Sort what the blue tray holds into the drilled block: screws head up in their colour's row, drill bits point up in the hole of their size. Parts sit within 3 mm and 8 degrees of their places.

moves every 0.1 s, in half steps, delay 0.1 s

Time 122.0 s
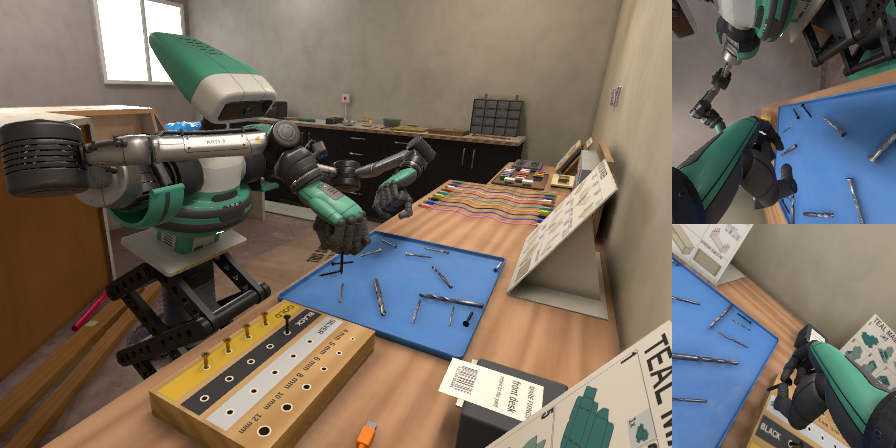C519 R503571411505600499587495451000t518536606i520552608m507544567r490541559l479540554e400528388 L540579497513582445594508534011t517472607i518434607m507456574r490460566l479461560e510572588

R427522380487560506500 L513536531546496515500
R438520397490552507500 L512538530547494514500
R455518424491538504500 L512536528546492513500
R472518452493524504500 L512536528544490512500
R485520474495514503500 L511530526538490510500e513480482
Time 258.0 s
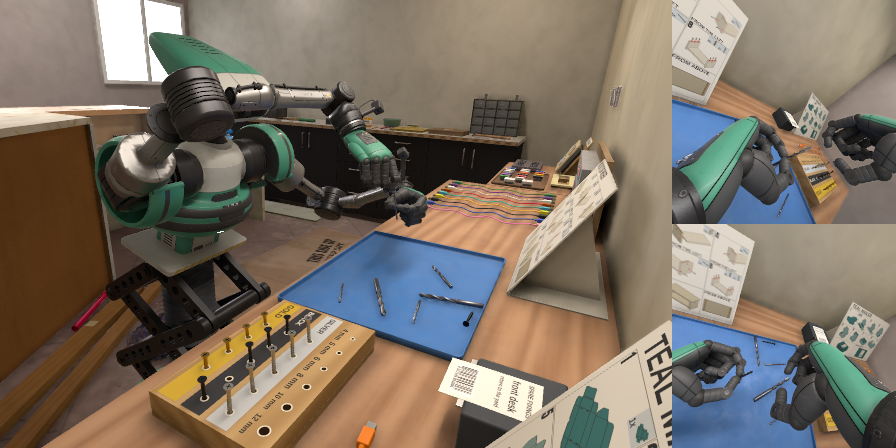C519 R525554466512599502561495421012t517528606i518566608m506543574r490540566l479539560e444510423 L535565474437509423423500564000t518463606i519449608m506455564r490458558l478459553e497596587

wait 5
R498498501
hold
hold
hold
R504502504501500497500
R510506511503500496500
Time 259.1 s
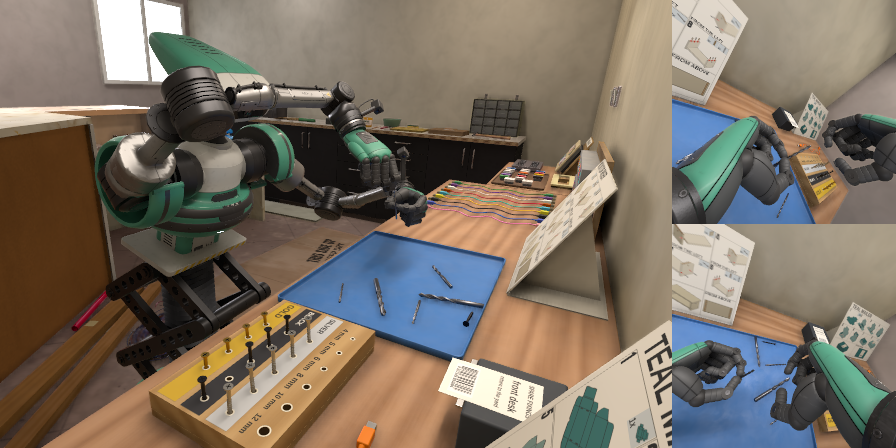C519 R525554466512599503561495421012t517528606i518566608m506543574r490540566l479539560e444510423 L535565474436509423423500564000t518463606i519449608m506455564r490458557l478459553e497596587

R519512520504500494500
R526514525505500493500
R532516529505500493500
R533518526
R529516523
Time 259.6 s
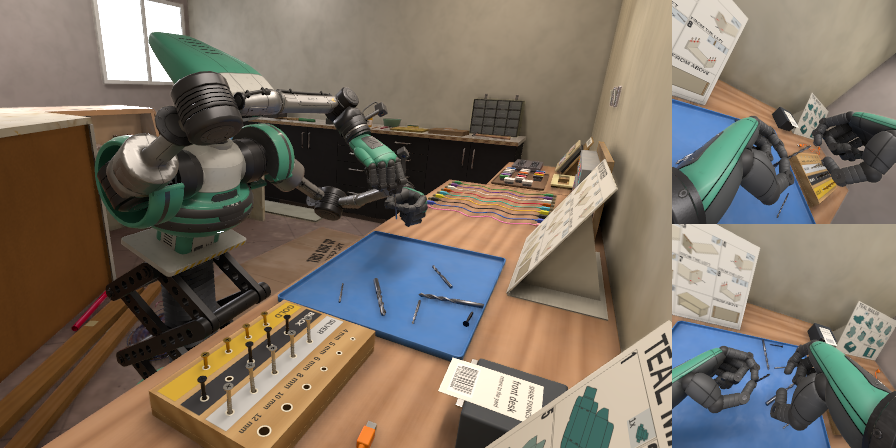C519 R530557471517598506560495421012t517528606i518566608m506543574r490540566l479539560e447512426 L535565474436509423423500564000t518463606i519449608m506455564r490458557l478459553e497596587

R521512516
R512508510
hold
R500500500
hold
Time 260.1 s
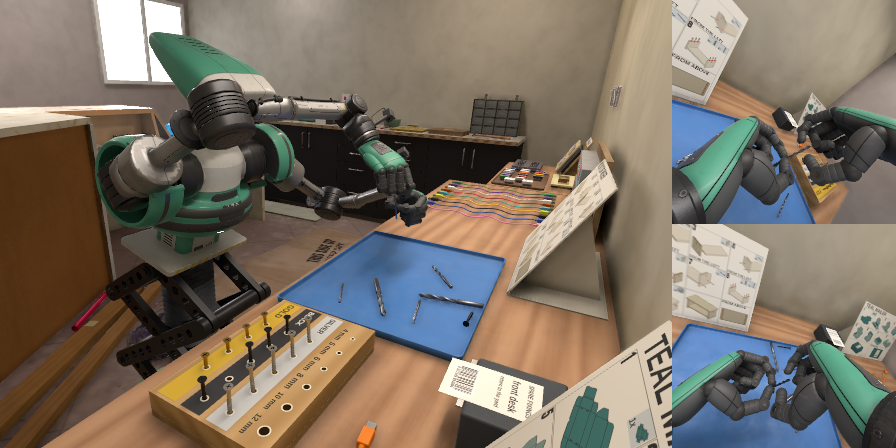C519 R535560475517598506561495421012t517528606i518566608m506543574r490540566l479539560e451514430 L535565474436509423423500564000t518463606i519449608m506455564r490458557l478459553e497596587

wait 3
R500500500t500505500i500495500
R502502499
Ri500495500
Ri501495500
Rt500501500i501495500
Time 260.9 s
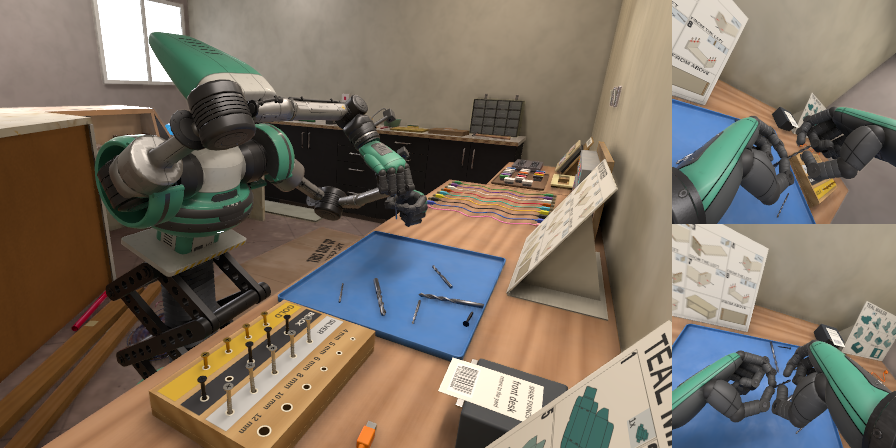C519 R535560475517598506560495421004t517533606i518561608m507543574r490540566l479539560e451514430 L535565474436509423423500564000t518463606i519449608m506455564r490458557l478459553e497596587

Rt500502500i501495500
Rt500503500i500495500
Rt500503500i500495500
Rt500503500i500495500
Rt500503500
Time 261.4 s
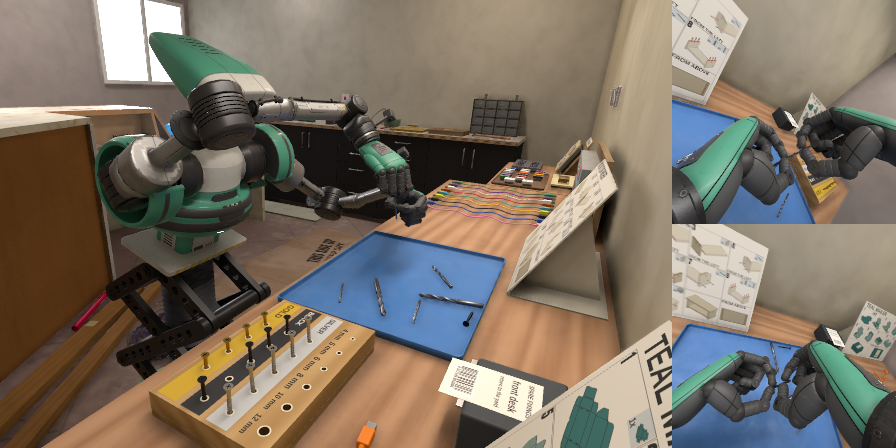C519 R535560475517598506560495421000t518536606i519554608m507543574r490540566l479539560e451514430 L535565474436509423423500564000t518463606i519449608m506455564r490458557l478459553e497596587

Rt500503500i500499500
Rt500500499i500498498
Rt501501499i501497498m500500498r500500497l500500498
Rt500502499i501495498m500500497
Rt500503499m500500497l500500497
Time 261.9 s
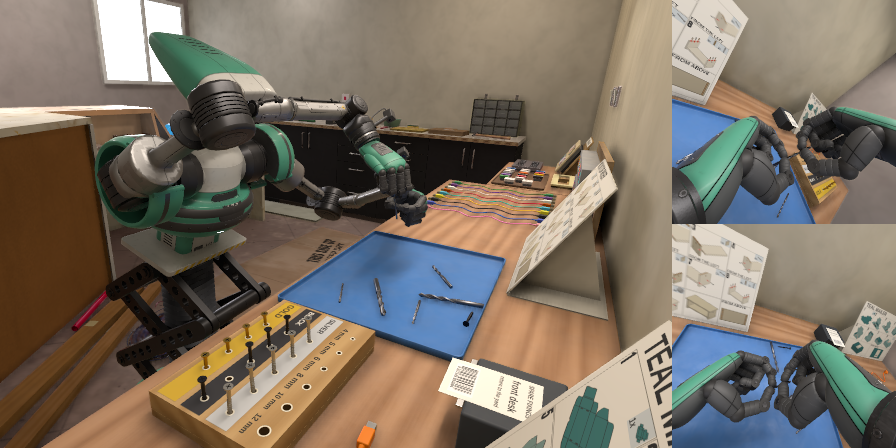C519 R535560475517598506560495421000t518537606i519552608m507543573r490540565l479539559e451514430 L535565474436509423423500564000t518463606i519449608m506455564r490458557l478459553e497596587

Rt500502499i500497499m500500497r500500497 Lt500498499i500501500
Rm500500497l500500498 Lt500499500i500500501
Rl500501498 Lt500501500i500499500
Rm500501499r499501499 Lt500502500i500498500
Lt500503500i499497500
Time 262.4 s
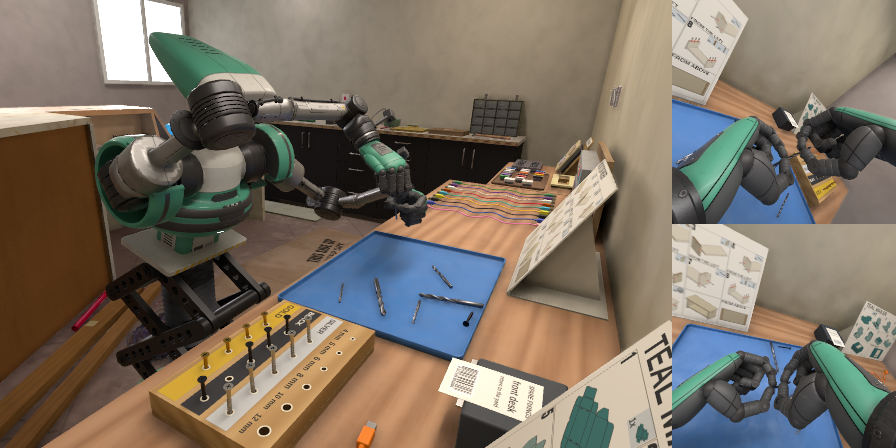C519 R535560475517598506560495421000t518536606i519551608m507543569r490540561l478540555e451514430 L535565474436509423423500564000t518464606i519448608m506455564r490458557l478459553e497596587

Lt500504501i499497500
Lt500509502i499489500m500500502r500502502l500501502
Lt499512501i498485499m500499504r500501504l501502503
Lm500501507l501501505
Lt499503499m500500506r500500502
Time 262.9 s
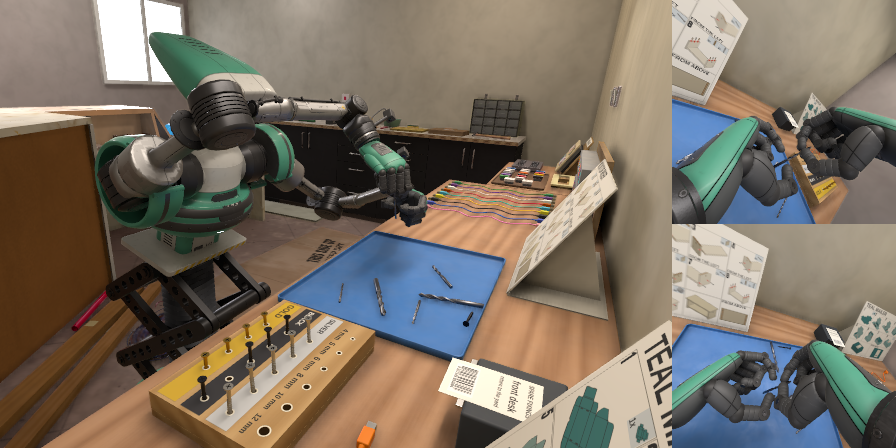C519 R535560475517598506560495421000t518537606i519551608m507544568r490541561l478540555e451514430 L535565474436509423423500564015t517475607i517435608m506455567r490459560l479461555e497596587

Lt500499499m500501505r500500502l500500503
Lm500501503r500500502
R497498499 L502500504m500501502l500500502
R496498496 L506498508r500500502
R491496491 L512498514r500500502
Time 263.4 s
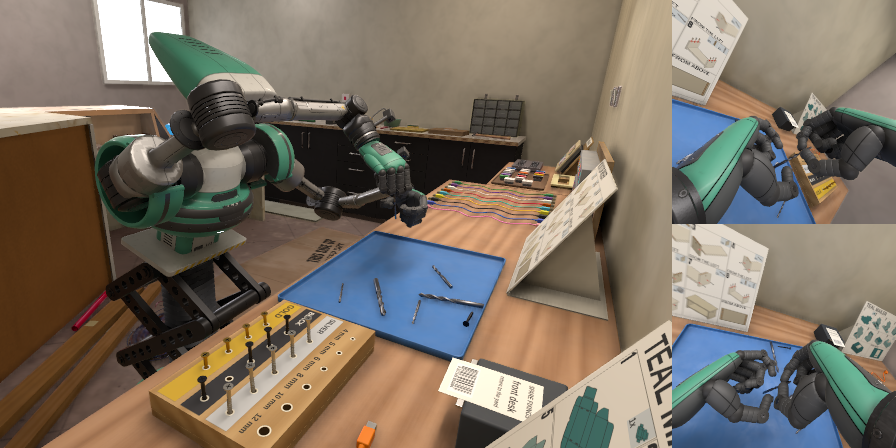C519 R535560475517598506560495421000t518537606i519551608m507544568r490541561l478540555e451514430 L535565474436509423423500564016t517475606i517431607m506457574r490459563l478461559e497596587

R488496486e488490488 L516496519r500500502
R487498478 L518498518498498496500
R485502465503500501500 L521502510500498491500r500501501
R480508443505500502500 L524512490503500479500
R477514418508498503500 L530518465504500462500
